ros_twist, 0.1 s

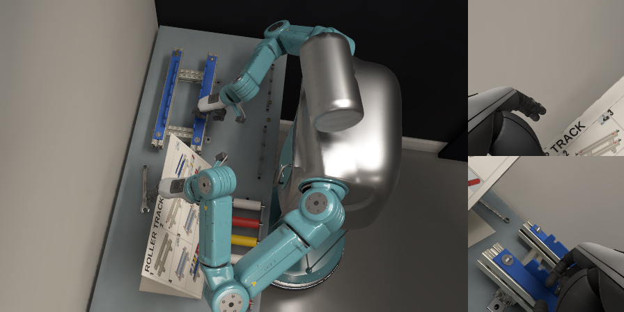R 395 -145 896, 0 0 -100, 100 1 0, 12, tips 17 28 107, 17 66 108, 7 44 74. L 419 236 1142, 0 0 -100, -100 0 0, 96, tips 15 12 123, 21 -106 124, 4 -106 125. Base. Camera 262 657 2365, 2 -42 -91, -99 -14 4

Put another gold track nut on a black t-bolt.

right_twist: {linear: {x: -0.124, y: 0.200, z: -0.124}, angular: {x: -0.04, y: -0.06, z: 0.47}}
right_gripper: {position: 0.012}
right_thumb: {thumb_x: 0.000, thumb_y: 0.000, thumb_z: 0.000}
right_index: {index_x: 0.000, index_y: 0.000, index_z: 0.000}
right_middle: {middle_x: 0.000, middle_y: 0.000, middle_z: 0.000}
left_twist: {linear: {x: 0.000, y: 0.000, z: 0.000}, angular: {x: 0.00, y: 0.00, z: 0.00}}
left_gripper: {position: 0.096}
left_thumb: {thumb_x: 0.000, thumb_y: 0.000, thumb_z: 0.000}
left_index: {index_x: 0.000, index_y: 0.000, index_z: 0.000}
left_middle: {middle_x: 0.000, middle_y: 0.000, middle_z: 0.000}
cmd_vel: {linear: {x: 0.000, y: 0.000}, angular: {z: 0.00}}
